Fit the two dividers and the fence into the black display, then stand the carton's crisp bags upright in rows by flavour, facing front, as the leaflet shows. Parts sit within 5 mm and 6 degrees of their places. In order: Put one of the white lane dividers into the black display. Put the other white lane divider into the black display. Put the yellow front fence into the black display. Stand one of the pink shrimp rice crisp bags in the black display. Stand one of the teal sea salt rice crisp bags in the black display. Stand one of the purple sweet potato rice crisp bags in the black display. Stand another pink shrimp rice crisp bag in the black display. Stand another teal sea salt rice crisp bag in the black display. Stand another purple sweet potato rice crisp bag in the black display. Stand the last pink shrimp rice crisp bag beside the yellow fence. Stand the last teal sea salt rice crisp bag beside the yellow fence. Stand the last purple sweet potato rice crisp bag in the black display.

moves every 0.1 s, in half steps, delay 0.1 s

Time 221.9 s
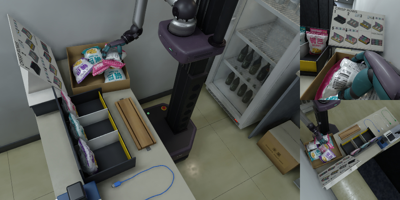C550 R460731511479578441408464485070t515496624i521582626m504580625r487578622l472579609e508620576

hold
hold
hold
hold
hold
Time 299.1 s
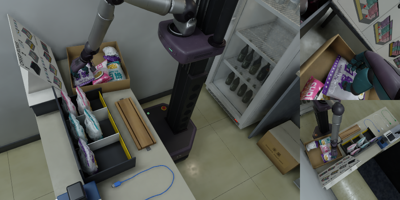C550 R419748493508594532406518471037t515521624i521573625m504572625r487573621l473575609e474613477

R494522533500502502500
R492510543499506504500
R491504549497510506500
R492502553497512506500
R492502555499514506500
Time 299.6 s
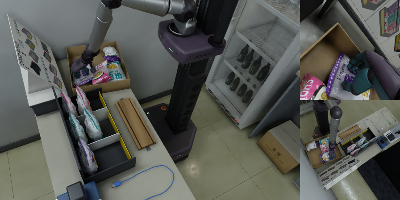C550 R417754500507595531405516473036t515521624i521572625m504572625r487573621l473575609e471618482

R494502556499516508500
R494502556499520508500
R496502554496522509500
R496502554496522509500
R496500554498522510500
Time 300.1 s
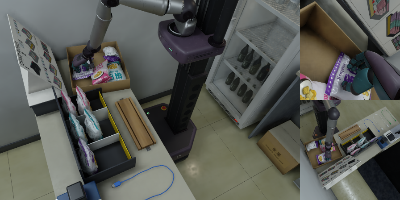C550 R415754511506596529402511486036t515521624i521572625m504572625r487573621l473575609e469620488

R497496550499520508500
R499480528499514506500
R502460509t500494500i500506500m500507500r500506500l500506500
R504448499504502503500t500491500i500509500m500510500r500509500l500508500
R502448500508500503500t500494500i500505500m500506500r500506500l500505500
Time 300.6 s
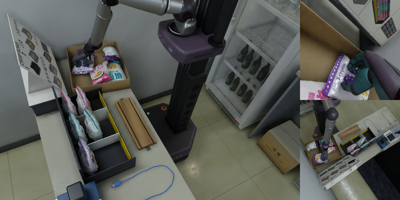C550 R415752519504596527400505498038t515520624i521574625m504574625r487574622l473576609e469619490

R501454508509498504500t500487500i500513500m500512500r500513500l500510500
R499462514508498503500t500495500i500505500m500504500r500505500l500504500
R500474524508498503500t500485500i500515500m500515500r500515500l500511498
R501484531t500496500i500503500m500503500r500503500l500503499
R499492536506500503500t500486500i500514500m500514500r500514500l500511496
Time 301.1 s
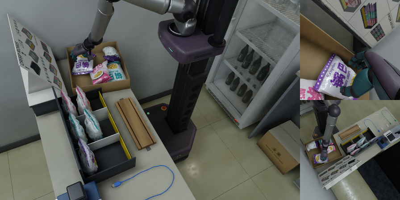C550 R415743521502595532400503497066t515507624i521587626m504587626r487588622l473587610e471613485

R501496539506500503500t500494500i500505500m500505500r500505500l499508497
R501498541t500485498i500515497m500517498r500516498l499514493
R501498541506498503500t500492498i500507498m500507499r500507500l499508496
R501498539t500486494i500517492m500517494r500517494l500515490
R501498537504500503500t500483490i500518488m500518489r501516491l499516487
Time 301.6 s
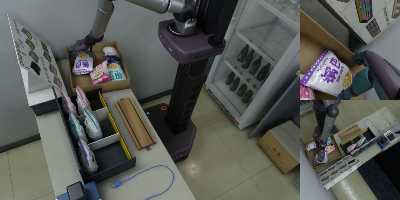C550 R414742529500594535400501497096t515489623i521605624m504605625r487606621l472603603e471613489

R502498525t500483490i500515490
R502498513502500500500i500510493m500510493r500508494l499508493
Rr500505496
R502498500l499504496
Rt500499499
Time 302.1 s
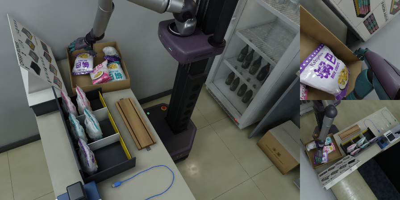C550 R414741534499593537400500497096t515470613i521623613m504624614r488623611l471618591e470613492

hold
R501510494496500497500t500502501i500499500m500499500r500499501l501499501
R501530482491500492500t500506504i500497502m500498501
R500552476489502492500t500501500i500499500m501500500
R501568482491502492500t500502501i500498501m500499500
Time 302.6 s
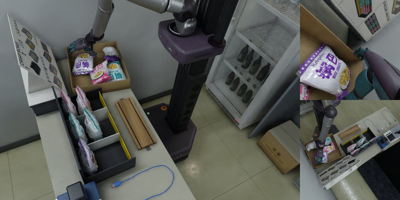C550 R414743533501593536400502497096t515471613i521623613m504624613r488624610l471620590e470614493

R502578490t500505503i500497502m500498501
R502578498t500506503m500498501
R502572500
R502562500t500495497i500503499m500501501
R502544500t500501502i500491507m500490508r500488508l501489509
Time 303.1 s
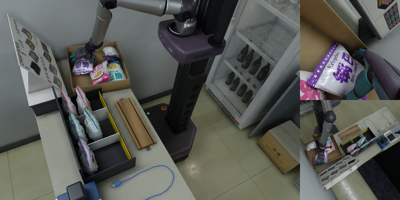C550 R414759531505595532400506498096t515478617i521619615m504621615r488623611l471619590e466627495

Rt500509506i500490507
R502504500t500510506i500486508m500487508r500488508l500489509
R504498501t500508504i500484506m500487505r500488505l500490507
R506498501t500507503i500484505m500488503r500488503l500490506
R506498501t501514504i500486504m500488502r500489502l501490506
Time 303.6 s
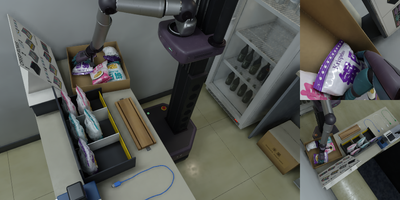C550 R414764531503595532400504497096t514483621i521611622m504609624r488610620l472607601e466632494

R508498501m500487500r500487501
R506498501i501493502m500489500r500489500
R506498501i501490502m500496500r500495500l500494503
Rm500496500r500496500l500498501
Rt499506500i501492501l500498501
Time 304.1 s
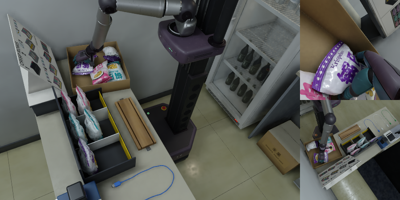C550 R414763531503595532400504497088t515495624i520601625m504593625r488593622l472596606e466632494

Ri501493500l500498501
hold
Rt500506500i500493500
Rt500507501i500496501m500498500r500495500l500495502
Rt500511501i500493501m500496500r500494500
Rt500513501i500492501m500495500l500495501
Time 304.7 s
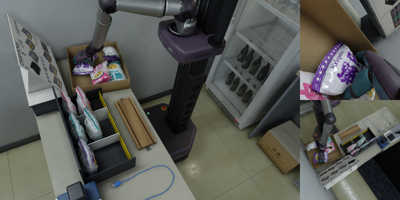C550 R414763531503595532400504497078t515500624i520595625m504591625r488590622l472591609e466631494

hold
Rt500510500i501492501m500496500r500496500l500497500
R506494503t500505500i501494501r500496500l500497500
R507472505t500503500m500497500r500495500
R508446510t500501500m500497500l501497500
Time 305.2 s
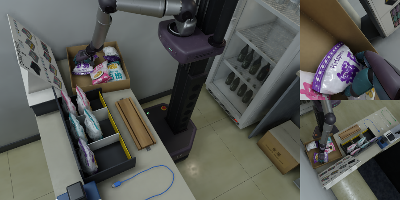C550 R414763531504595532400505497066t516508625i521589625m504587625r488586622l472586609e466631494

R508424512t499501500i500498500
R510412512t499501500i500499500
R512402510l500499500
R513394508t499502500m500499500
R513390506
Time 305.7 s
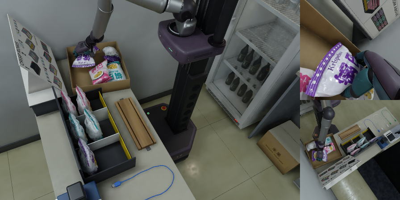C550 R416746533504595532400505497068t516504624i521589626m504586626r488584622l473584609e468616497

R515396505
R514416503t499502500
R510438502
R506466501
hold
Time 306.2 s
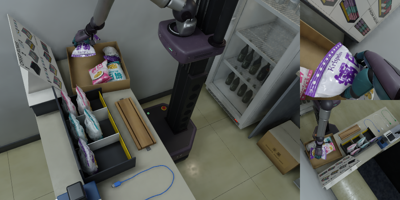C550 R418727534504595532400505497070t515502624i521589626m504586626r488584622l473584609e476598499

hold
hold
hold
hold
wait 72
Re498504487
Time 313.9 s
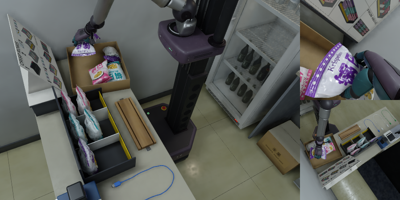C550 R418727534504595532400505497070t515502624i521589626m504586626r488584622l472584609e477597499

Re498508475
R502498500e498512465
Re497516463
R507496497498500500500e500508467
R528492481486500499500e509480504
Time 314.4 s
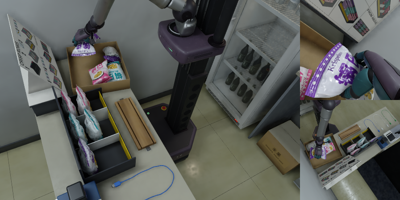C550 R418727534504595532400505497070t515502624i521589626m504586626r488584622l472584609e476598494

R552486459474498499500
R574480442462498497500
R586478430456498498500
R591476425454498498500
R592476421452498497500
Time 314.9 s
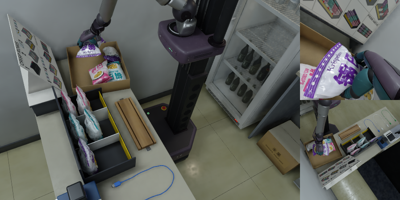C550 R429724524505599514400506495070t515502624i521589626m504586626r488584622l472584609e481590503

R592476419450498497500
R592478419450498497500
R592480421450498497500
R592482419450498495500e524504580
R588488417450498495500
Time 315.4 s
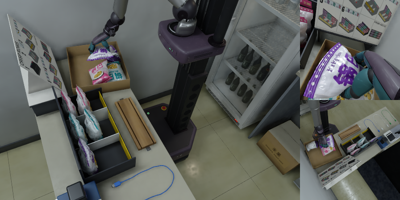C550 R446720508506598482400505493070t515502624i521589626m504586626r488584622l472584609e489583524

R585494412450496497500
R580502409450496497500
R574510406450498497500
R567518402452498495500
R563524400452498495500
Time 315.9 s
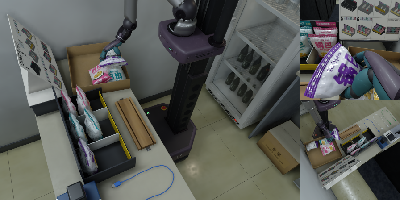C550 R465719486510583446401504488070t515502624i521589626m504586626r488584622l472584609e488591537

R562528395452498497500
R562530395452498497500
R560530395452498497500
R560532395452498497500
R560532393452498497500
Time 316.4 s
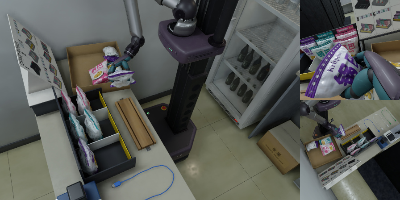C550 R478724462513559420401502486070t515502624i521589626m504586626r488584622l472584609e478619544

R560532393452500497500
R559536397454500496500
R554542404458498496500
R541552430468498498500
R526558458480500498500e506594454
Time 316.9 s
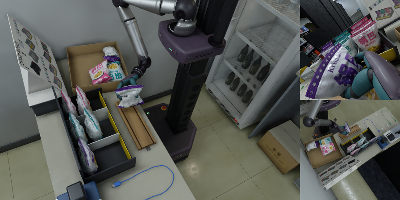C550 R489729441514530406401499485070t515502624i521589626m504586626r488584622l472584609e475656541

R513544482e493546448
R507524495498500500500e482508444
Re476486443
R502510502t500499500i500504499m500503499r500502500l500504499e482490452
R502526500t500484498i500518495m500520496r500515498l499516495e494510466
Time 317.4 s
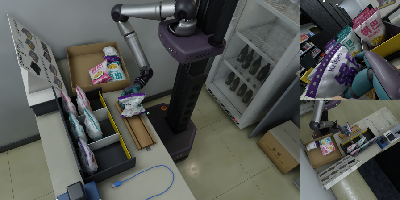C550 R493738433515519403401498484070t515502624i521589626m504586626r488584622l472584609e473667530

R504530501t499471491i500528491m500533490r500537490l499529486e502522480
R506522501t500470487i500529488m501534487r500539486l498533478
R508508501t499477485i500523488r500531485l499522483
R508502501t500490491m500512493r500513492l499512489
R508500501t501496496m500505497
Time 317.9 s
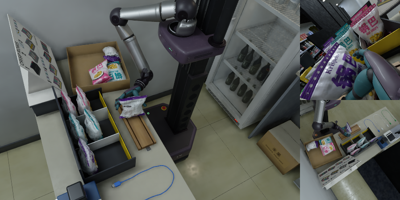C550 R494743433515519403401498484096t514469613i521622614m504623613r488625609l470619590e473669525

hold
Rt501500500
hold
hold
hold
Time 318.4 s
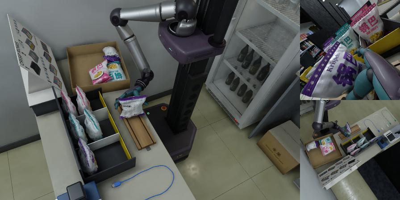C550 R494743433515519403401498484096t515466609i521627610m504628611r488629607l470623586e473670525

hold
hold
hold
hold
hold
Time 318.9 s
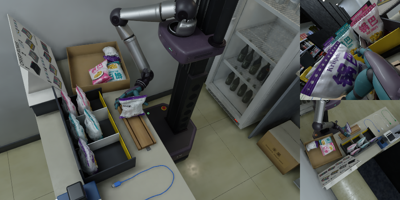C550 R494743433515519403401498484096t515466609i521627610m504628611r488629607l470623586e473670525

hold
hold
hold
R492486533506500503500
R483472562513500506500t500502502i500498501m500498501r500497502l501498502
R477458579520494514500t500503502i500497502m500499500r500493506l502494506
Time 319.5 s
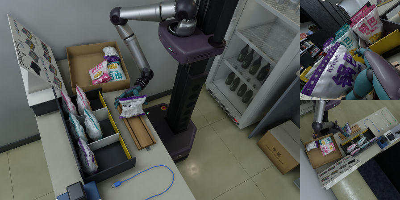C550 R494742436515521403401497484096t515466609i521627610m504628611r488629607l470623586e473669526

R480450574521488520500t500502502i500495504m500495504r500495504l501496504
R487448548517480528500t500502502i500499500m500500501r500495504l501497504
R493448525512474533500t500503503i500498501m500499501
R498448510510472534500t500503503i500495504m500495504r500496503l500498503
R501450504510470536500t500506504i500492507r500495504l500496503
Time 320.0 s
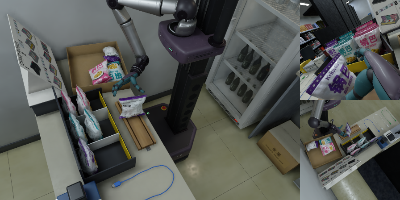C550 R490732448521537409406483472096t515470613i521623612m504625613r488622612l472618591e469648530

R502448502508470536500t500504502i500496503r500495503l500496504
R502450502508470536500t500505503i500494504m500495504r500494504l500495504
R502450502508470534500t500508505i500494504m500495504r500495503l500497503
R502450502510470534500t500509505i500495503m500489506r500495503l500495503
R502450502510470536500t500508505i500494504m500494504r500495503l500496503
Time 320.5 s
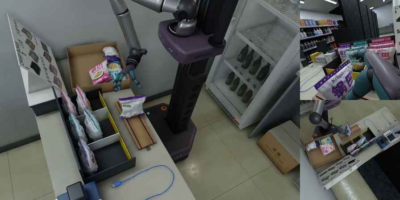C550 R491722449529549418422463450096t515479618i521614620m504616620r488614618l472611598e468631524

R504450501510470536500t500508504i500494503m500494503r500495503l500494504
R504458499508470536500t500506503i500494504m500495503r500495503
R503464494508470536500t500507502i500493503m500495502r500495502l500496503
R506474491508470534500i500495502m500495501r500494501
R507482485510470534500t500503501i500495502m500495501l500496502
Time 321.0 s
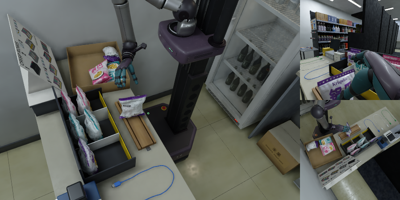C550 R491713449530563429447449432096t515490624i521605624m504607625r488606622l472602604e470613517

R509490483510470536500t499500500i500495501m500494500r500496500l500500501
R508492481510470536500t500505500m500495500r500496500l500496502
R508492481510470536500t500506501i500496500m500495500r499496500l500496502
R508492481510472536500t500506500i500497499m500495500r499491500
R509494481510472536500t500505500i500497499m500495500r500496500l500497502
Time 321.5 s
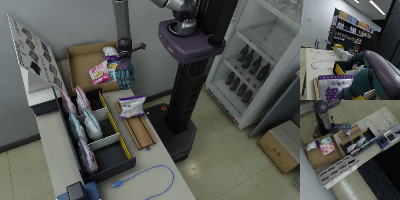C550 R492712445527576441478445420087t515496624i521598626m504599625r488599622l472596607e473603509

R509494481508470534500t500509500i500491500m500490500r500491500l500495502
R509494481508470534500t500503500i500498500m500498500r500496500l500497501
R509494481510470534500t500508501i500495501m500497500r500494500l500496501
R509494483508474532500t500504500i501495500m500495500r500496500l500496501
R508494487507478528500i500496500m500495500r500496500
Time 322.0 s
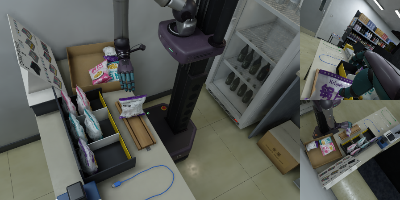C550 R493711441517586451511449415072t515505625i521591626m504592625r487589622l472590609e477595500

R505496493505486517500i500497499m500495500
Rm500499500
Rt500506500i500497500m500498500
Rt500501500m500499500
Rt500506500i500496501m500498500
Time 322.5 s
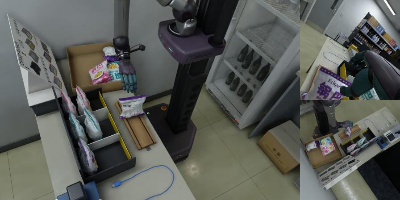C550 R494711440512588455523453415062t515509625i521586625m504586625r487586622l472588609e480591496

Rt500498500i501500500m500499500
R504514499t500501500i500499500r500496500l500496500
R510542492t500505500i500497500m500498500
R513568486t500504500i500495500m500495500r500495500l500495500
R513582484t500504500i500495500r500495500l500496500e452588493
R509580485t500504500i500495500m500495500r500495500l500495500e458586494
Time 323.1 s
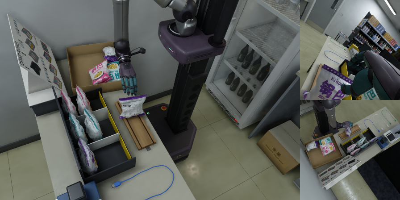C550 R495716439513588455523453415054t515514625i521581626m504583625r487582622l472583609e477597495

R508568487t500499500i500499500m500499500r500496500
R506550491500502502500t500504500i500497500m500499500r500495500l500495500
R503528496i500495500m500495500r500495500
R502512500t500511500i500488500m500488500r500487500l500488500
Rt500512500i500488500m500488500r500487500l500488500
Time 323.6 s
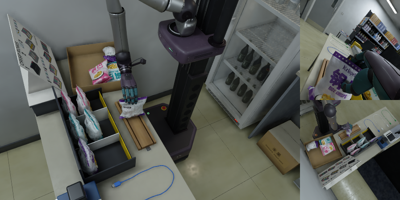C550 R496729436512588455522453415047t515516625i521577626m504579625r487576622l472577609e470611494

Rt500512500i500487500m500488500r500487499l500488500
Rt500512500i500494500m500489500r500493499
Rt500506500i500493500m499495500r500495500l501495500
Rt500507499m499495499
Rt500507498i500494499m500498499r500494500l500493500
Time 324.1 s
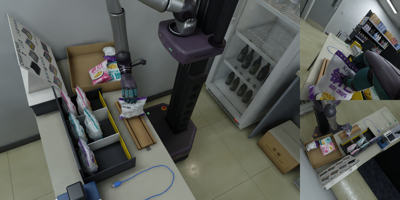C550 R496730436512588455522453414017t515530626i521562626m504562626r487560622l472563609e470612494

Rt500511497i500493498m500496499r500494500
hold
hold
R502466500500502500500r500498499l501499500
R502430498500506500500t501507498i499496499l501499500
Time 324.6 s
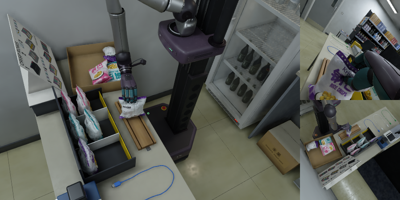C550 R496730436512588455522453414008t515534624i521557625m504558625r487555622l472556610e470612494

R500398488500514500500
R501388474500522500500t500507498m500499500r500499500l500499500
R498406445500532502500
R496432420500538502500r501498500
R493458403500544502500i500496499l500499500
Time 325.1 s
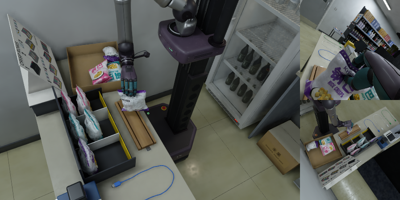C550 R495712431506589454512454412006t515536624i520556625m504557625r487554622l472555610e479593495

R492470397502546502500m500499500
R493476395502548502500
R493478395502548502500t500507499
R486480398501548504500
R478482398501548504500t500507498i500496499m500499500l500499499
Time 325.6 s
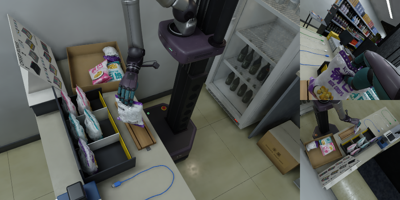C550 R492705409490589456483455413005t515536624i521556625m504557625r488552622l472554610e485589482

R468484399501548504500t500508498i500495499m500498500r500498500l500498499
R457490401501548504500
R443494402499548504500r500498500
R432500404499548504500i500495498m500498499r500498499l500499500
R424502407501548504500t500508497r500498499l500498500
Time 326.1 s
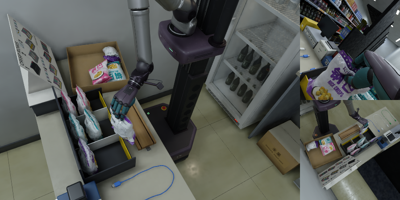C550 R484703388474589463454455423003t515537625i521555626m504556625r488551622l472552609e495589463

R422504413502546502500i500495498
R432502427502538502500
R449502444500530502500t501508498
R467500468
R486498487500508502500
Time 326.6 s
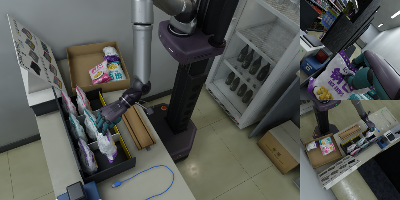C550 R468704370463589474434455440003t515537624i521554625m504555625r488550622l472551609e501595449

hold
hold
R500498502
hold
hold
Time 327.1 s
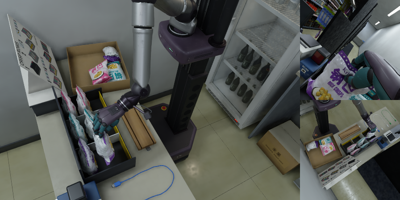C550 R466704368462589475432455442003t515537625i521554625m504555625r488550622l472551609e502596447

hold
hold
hold
hold
hold
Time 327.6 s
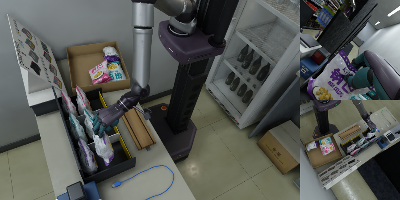C550 R466704368461589475432455442002t515537625i521554625m504555625r488550622l472551609e502596447

R497496514487502502500
R495496526475504502500
R495512530469506501500
R495530526473504501500
R493542525
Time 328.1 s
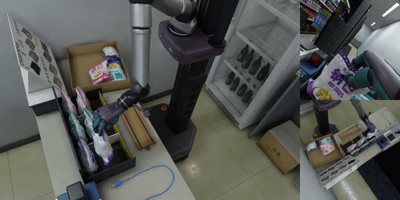C550 R465704371460586467431448449002t515537625i521554625m504555625r488550622l472551609e499598449

R491546527
R492548521500500502500
R498554510506500503500
R508558487515500507500
R516562470524500513500
